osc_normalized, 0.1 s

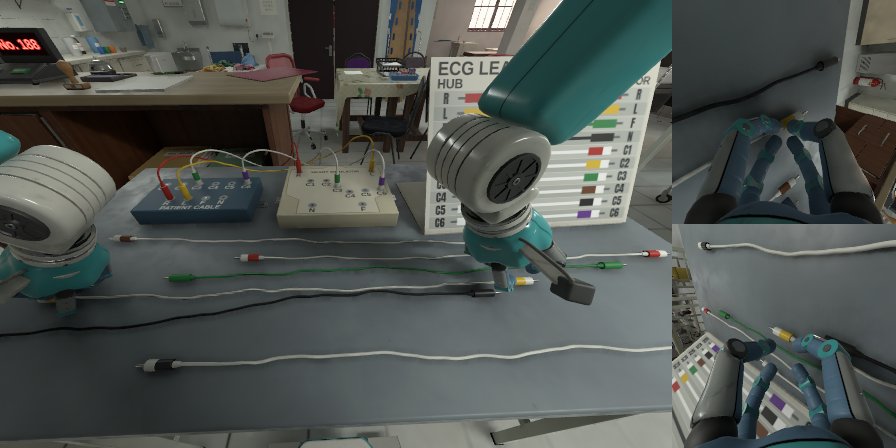R 354 -266 895, 8 -61 -79, 61 65 -44, 29, tips 0 -21 123, 22 0 124, 0 22 123, -21 0 123. L 354 378 870, 7 61 -79, -62 64 44, 12, tips 0 13 122, 14 0 122, 0 -12 122, -14 0 122. Base. Head -2 41. Camera 160 -3 1153, 75 -3 -66, -4 -100 0

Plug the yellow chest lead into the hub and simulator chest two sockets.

[0.004, -0.042, -0.030, 0.005, 0.003, -0.024, 0.53, 0.000, 0.000, 0.000, 0.000, 0.000, 0.000, 0.000, 0.000, 0.000, 0.000, 0.000, 0.000, -0.008, 0.020, 0.005, 0.000, 0.000, 0.000, 0.76, 0.000, 0.023, 0.002, 0.021, 0.000, 0.008, 0.000, -0.030, 0.008, -0.033, 0.000, 0.008, 0.000, 0.000, 0.000, 0.000, 0.000]
